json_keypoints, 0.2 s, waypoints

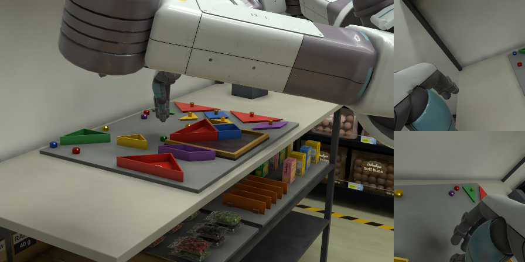R 649 -528 95, -1 -3 -100, 23 -97 3, 14, tips 21 41 153, 34 75 154, 9 75 154. L 597 -63 325, 0 0 -100, -100 0 0, 119, tips 22 14 152, 30 -130 154, 6 -130 154. Camera 280 1070 549, 15 -94 -30, -99 -17 2
{"right": {"points": [649.9, -524.3, 215.1, 644.8, -511.2, 94.7, 652.6, -544.3, 95.6], "thumb": [21.4, 40.7, 152.7], "index": [34.0, 75.4, 154.4], "middle": [9.4, 74.8, 154.2]}, "left": {"points": [597.4, -62.8, 445.3, 527.4, -62.7, 325.6, 666.4, -62.8, 325.0], "thumb": [21.5, 13.6, 151.9], "index": [29.9, -129.6, 153.6], "middle": [5.8, -130.2, 154.5]}}

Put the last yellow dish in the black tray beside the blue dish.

{"right": {"points": [690.4, -494.0, 208.1, 683.6, -479.4, 88.0, 696.6, -511.2, 88.3], "thumb": [21.5, 40.5, 152.8], "middle": [9.5, 74.6, 154.2]}, "left": {"points": [597.5, -62.7, 445.2, 527.4, -62.8, 325.6, 666.4, -62.8, 324.9]}}
